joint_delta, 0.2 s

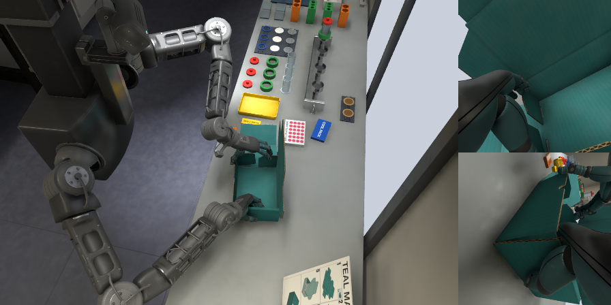R joints 46 51 -71 112 47 -36 -39, 524 -103 32, 61 -3 -79, 0 100 -4, 8, tips 16 34 124, 21 57 124, 4 57 124, -13 56 122. L joints 90 36 -113 122 35 -83 112, 486 97 79, 10 1 -99, -97 -22 -10, 96, tips 15 23 117, 21 -116 118, 5 -119 118, -12 -117 115. Torso joints 306. Base. Camera 530 -656 1178, -10 58 -81, 99 13 -2

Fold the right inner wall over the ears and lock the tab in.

R497498500501494500504492t503536482i499485494m500492497r501495498 L495505501495519516491500t500500500i500500500m500517505r500500500 B500500500
